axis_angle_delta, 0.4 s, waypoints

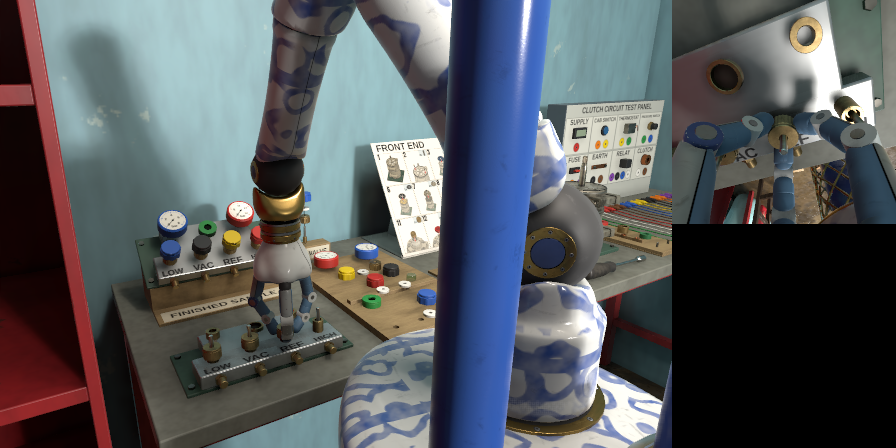R 366 193 35, 0 -1 -100, -61 -79 0, 20, tips 0 -18 146, 15 9 146, -15 8 146. Base. Camera -306 328 407, 91 -30 -29, -31 -95 -1

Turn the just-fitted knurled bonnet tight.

position: 0.0 -0.2 0.0; rotation: -0.45 0.27 0.85 0.5; gripper: 2.3; thumb: 0.0 -0.2 0.0; index: 0.1 0.1 0.0; middle: -0.2 0.1 0.0
base: 0.0 0.0 0.0
